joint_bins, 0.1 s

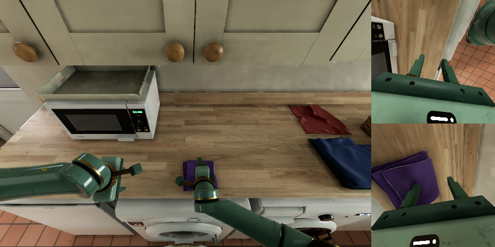R joints 14 17 -63 96 -10 -76 5, 425 -59 969, 81 1 -59, 59 1 81, 69. L joints 52 57 -85 139 66 -102 25, 322 209 1086, 37 0 -93, -93 -1 -37, 43. Torso joints 545. Base. Head 0 46. Camera 99 0 1584, 70 0 -72, 0 -100 0

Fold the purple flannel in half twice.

125 129 128 131 126 126 129 161 128 128 128 128 128 128 128 101 128 128 128 128 128 128
